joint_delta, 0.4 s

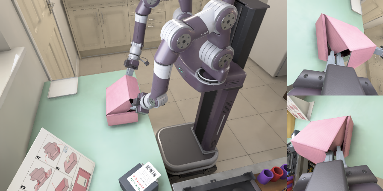R joints 11 5 86 79 106 41 -123, 405 -110 120, 42 56 -71, 29 -83 -48, 13. L joints 11 12 79 83 108 43 -127, 403 111 115, 41 -58 -71, -30 -82 49, 9. Torso joints 756. Base. Camera 469 799 833, -12 -72 -68, -98 20 -3

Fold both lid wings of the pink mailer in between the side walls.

R503509492498487503509498 L504507495498488505505513 B500500500
